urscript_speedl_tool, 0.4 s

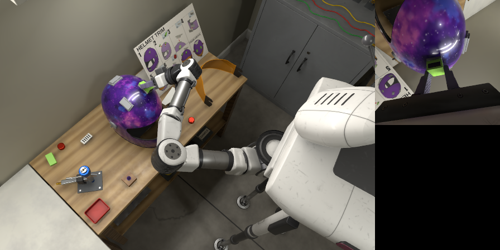R -115 1009 681, -79 61 9, -48 -52 -71, 31. Base. Camera 2083, 5 89 44, 100 -5 0

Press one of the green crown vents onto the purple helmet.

speedl(in_tool([0.006, 0.000, 0.013, -0.01, -0.04, 0.00]), a=5)
rq_move(255)
set_base([0.000, 0.000, 0.000])
